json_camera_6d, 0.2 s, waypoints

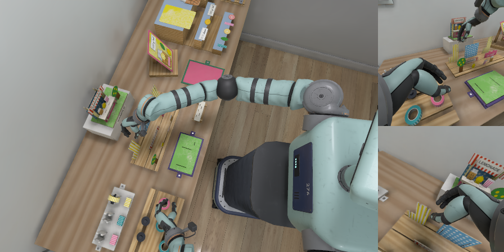R -231 38 871, -4 67 74, -95 -26 19, 22, tips 13 22 105, 18 56 106, 3 57 105. L -72 286 795, 19 -37 91, 95 29 -8, 15, tips 12 -26 105, 18 -53 105, 4 -53 105. Base. Camera 1809, 0 -28 -96
{"right": {"position": [-0.231, 0.038, 0.871], "rotation": [-0.319, 0.697, -0.642, -0.947, -0.261, 0.187], "gripper": 0.022, "thumb": [0.013, 0.022, 0.105], "index": [0.018, 0.056, 0.106], "middle": [0.003, 0.057, 0.105]}, "left": {"position": [-0.072, 0.286, 0.795], "rotation": [0.228, -0.883, -0.409, 0.955, 0.285, -0.083], "gripper": 0.015, "thumb": [0.012, -0.026, 0.105], "index": [0.018, -0.053, 0.105], "middle": [0.004, -0.053, 0.105]}, "base": [0.000, 0.000, 0.000]}

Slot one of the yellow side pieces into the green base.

{"right": {"position": [-0.234, 0.053, 0.882], "rotation": [-0.319, 0.697, -0.642, -0.947, -0.261, 0.187], "gripper": 0.022, "thumb": [0.013, 0.022, 0.105], "index": [0.018, 0.057, 0.106], "middle": [0.004, 0.057, 0.105]}, "left": {"position": [-0.072, 0.286, 0.795], "rotation": [0.229, -0.884, -0.408, 0.955, 0.285, -0.083], "gripper": 0.015, "thumb": [0.012, -0.025, 0.105], "index": [0.018, -0.053, 0.105], "middle": [0.004, -0.054, 0.105]}, "base": [0.000, 0.000, 0.000]}
